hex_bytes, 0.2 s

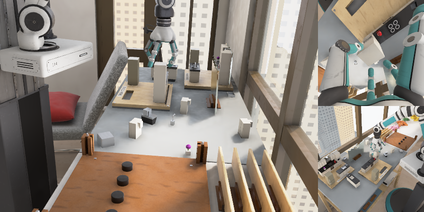R 24 327 1320, -1 100 2, 99 1 -10, 70, tips 0 -43 147, 113 -37 129, 26 35 147, -25 35 147, -112 -36 130. Base. Camera 518, 1 37 93, 100 -4 0

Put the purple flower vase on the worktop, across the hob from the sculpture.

67F8777218097FB905A1980084F8008008008007CC7B880082D7BD801800800800800800800
